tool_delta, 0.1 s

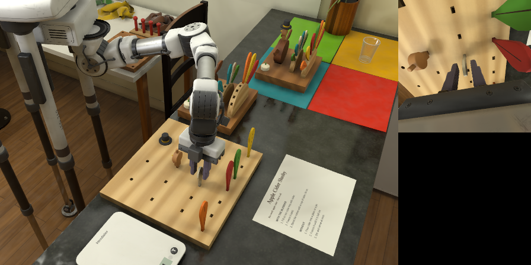R 14 765 664, -3 100 -6, 88 0 -48, 26. Base. Camera 844, 1 68 73, 100 -2 0

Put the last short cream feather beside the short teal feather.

R500500501500500500474 B500500500
